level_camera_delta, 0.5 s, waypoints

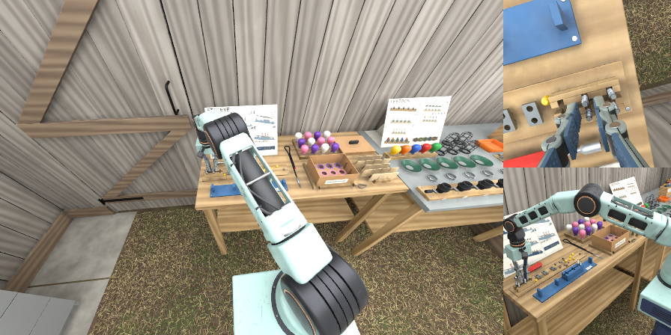R -211 660 626, -1 100 1, -100 -1 -10, 21. Base. Camera 725, 0 73 69, 100 0 0

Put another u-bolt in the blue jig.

R500500500500500500480 B500500500
